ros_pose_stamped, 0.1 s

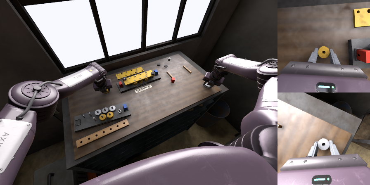R 491 -702 30, 20 -27 -94, -80 -60 0, 37. L 690 34 29, 34 -2 -94, -6 -100 0, 38. Base. Camera 129 -29 659, 58 -20 -79, -32 -95 0
right_pose: {position: {x: 0.4910, y: -0.7018, z: 0.0298}, orientation: {x: 0.881, y: -0.440, z: 0.153, w: 0.078}}
right_gripper: {position: 0.0372}
left_pose: {position: {x: 0.6896, y: 0.0342, z: 0.0286}, orientation: {x: 0.985, y: -0.029, z: 0.172, w: 0.005}}
left_gripper: {position: 0.0378}
base: {forward: 0.0000, left: 0.0000, turn_left: 0.000}

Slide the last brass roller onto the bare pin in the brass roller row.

right_pose: {position: {x: 0.4912, y: -0.6996, z: 0.0417}, orientation: {x: 0.881, y: -0.440, z: 0.153, w: 0.078}}
right_gripper: {position: 0.0003}
left_pose: {position: {x: 0.6889, y: 0.0346, z: 0.0412}, orientation: {x: 0.985, y: -0.029, z: 0.172, w: 0.005}}
left_gripper: {position: 0.0278}
base: {forward: 0.0001, left: 0.0000, turn_left: 0.000}
